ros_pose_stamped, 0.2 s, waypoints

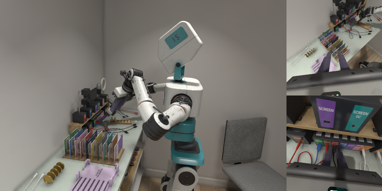R 690 -327 33, 67 -2 -75, -3 -100 0, 18. L 409 212 370, 47 -33 -82, -57 -82 0, 30. Base. Camera 128 1218 767, 12 -95 -29, -99 -14 5
right_pose: {position: {x: 0.6898, y: -0.3272, z: 0.0334}, orientation: {x: 0.934, y: -0.015, z: 0.357, w: 0.005}}
right_gripper: {position: 0.0178}
left_pose: {position: {x: 0.4086, y: 0.2124, z: 0.3696}, orientation: {x: 0.910, y: -0.286, z: 0.287, w: 0.089}}
left_gripper: {position: 0.0301}
base: {forward: 0.0000, left: 0.0000, turn_left: 0.000}

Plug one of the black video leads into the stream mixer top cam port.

right_pose: {position: {x: 0.6925, y: -0.3261, z: 0.0348}, orientation: {x: 0.932, y: -0.011, z: 0.362, w: 0.005}}
right_gripper: {position: 0.0003}
left_pose: {position: {x: 0.4083, y: 0.2124, z: 0.3697}, orientation: {x: 0.910, y: -0.286, z: 0.287, w: 0.089}}
base: {forward: -0.0001, left: 0.0000, turn_left: 0.000}
